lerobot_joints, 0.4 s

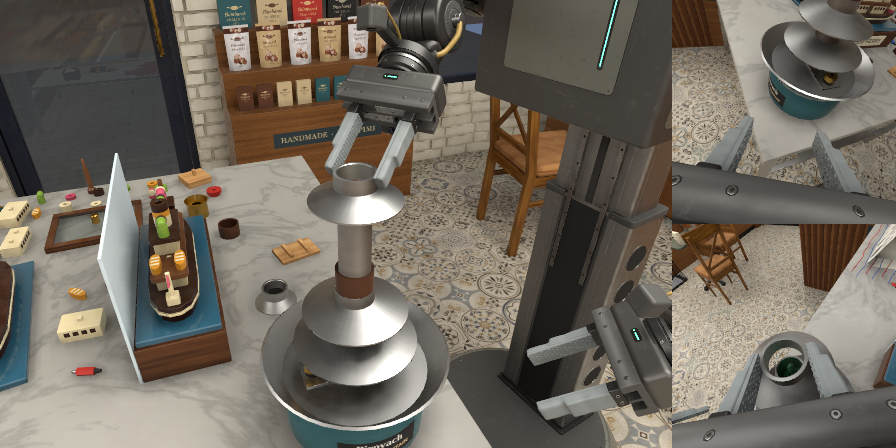R joints 115 -4 -108 103 -52 -34 -15, 582 123 389, 71 41 -57, 50 -87 0, 49. L joints 65 79 -108 127 2 -16 -113, 450 314 168, 62 -52 -59, -64 -77 0, 66. Torso joints 823. Base. Camera 833 530 615, -41 -75 -53, -87 49 -2
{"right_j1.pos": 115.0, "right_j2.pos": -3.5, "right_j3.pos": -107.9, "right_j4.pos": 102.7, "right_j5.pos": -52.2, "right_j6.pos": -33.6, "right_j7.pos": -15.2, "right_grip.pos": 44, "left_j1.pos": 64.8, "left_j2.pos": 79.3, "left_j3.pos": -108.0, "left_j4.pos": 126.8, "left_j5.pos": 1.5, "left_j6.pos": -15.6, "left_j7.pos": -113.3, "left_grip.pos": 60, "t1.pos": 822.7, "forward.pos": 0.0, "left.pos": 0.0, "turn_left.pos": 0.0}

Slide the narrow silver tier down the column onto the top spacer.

{"right_j1.pos": 114.0, "right_j2.pos": -3.7, "right_j3.pos": -108.5, "right_j4.pos": 102.7, "right_j5.pos": -51.8, "right_j6.pos": -34.7, "right_j7.pos": -15.4, "right_grip.pos": 40, "left_j1.pos": 64.8, "left_j2.pos": 79.3, "left_j3.pos": -108.0, "left_j4.pos": 126.7, "left_j5.pos": 1.5, "left_j6.pos": -15.6, "left_j7.pos": -113.3, "left_grip.pos": 60, "t1.pos": 822.7, "forward.pos": 0.0, "left.pos": 0.0, "turn_left.pos": 0.0}
